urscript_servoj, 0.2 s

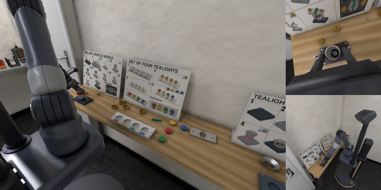R joints -63 41 100 -52 36 -75, 358 355 82, 51 -2 -86, 0 -100 3, 61. Torso joints 506. Base. Camera -91 -452 535, 73 46 -51, 54 -84 1
servoj([-1.0986, 0.7138, 1.7538, -0.9053, 0.6356, -1.3143])
rq_move(114)
set_torso([0.506])
set_base([0.000, 0.000, 0.0000])

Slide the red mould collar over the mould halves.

servoj([-1.1278, 0.6392, 1.7676, -0.8391, 0.6885, -1.3691])
set_base([0.000, 0.000, 0.0001])
